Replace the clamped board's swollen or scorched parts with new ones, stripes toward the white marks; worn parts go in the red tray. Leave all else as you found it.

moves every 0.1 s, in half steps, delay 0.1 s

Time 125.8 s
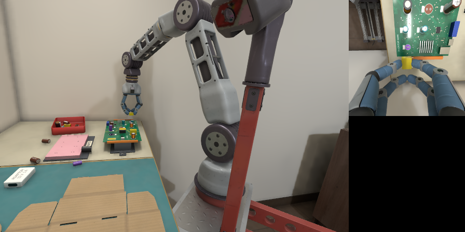C515 R447563482498600503404499472017t518484646i518517646m482508644r482492644e512461423

R500506500
hold
hold
hold
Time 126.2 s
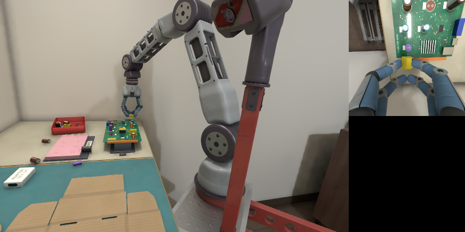C515 R447565482498600503404499473017t518484646i518517646m482508644r482492644e511461423

R500508500
R501518502
R501520502
R500514500
hold
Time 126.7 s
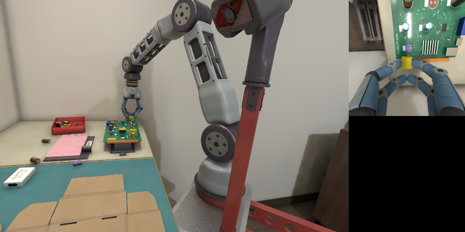C515 R447568482499600502404499473017t518484646i518517646m482508644r482492644e510462424

R500502500
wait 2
R500502500499500498500t500503499i500496499
R498502501496500498500t500499500i500499500
R498502501495500499500i500501500m500501500r500499500
